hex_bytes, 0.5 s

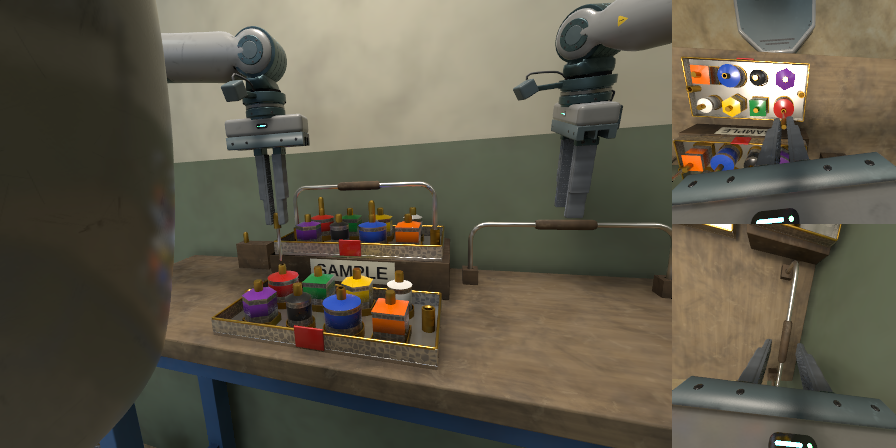R 394 101 536, 6 99 16, 33 -17 93, 46. L -110 90 544, 0 100 1, -99 0 15, 11. Camera 256, -1 20 98, 100 6 0

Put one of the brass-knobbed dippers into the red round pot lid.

7FF800800800800800A4F7F87F386F81880D800FF0
